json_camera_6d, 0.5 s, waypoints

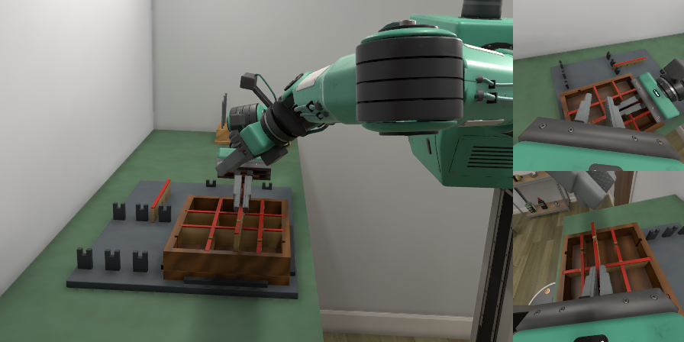R -30 67 1153, -5 84 -54, -100 -5 2, 6. L -50 -9 1057, -66 50 56, 52 -24 82, 27. Base. Camera 510, 4 -96 -29
{"right": {"position": [-0.030, 0.067, 1.153], "rotation": [0.007, -0.542, -0.840, -0.999, -0.049, 0.023], "gripper": 0.006}, "left": {"position": [-0.050, -0.009, 1.057], "rotation": [-0.547, -0.831, 0.103, 0.517, -0.238, 0.822], "gripper": 0.027}, "base": [0.000, 0.000, 0.000]}

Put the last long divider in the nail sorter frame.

{"right": {"position": [-0.031, 0.070, 1.153], "rotation": [-0.005, -0.542, -0.840, -0.999, -0.038, 0.030], "gripper": 0.000}, "left": {"position": [-0.050, -0.009, 1.057], "rotation": [-0.547, -0.831, 0.103, 0.517, -0.239, 0.822], "gripper": 0.027}, "base": [0.000, 0.000, 0.000]}
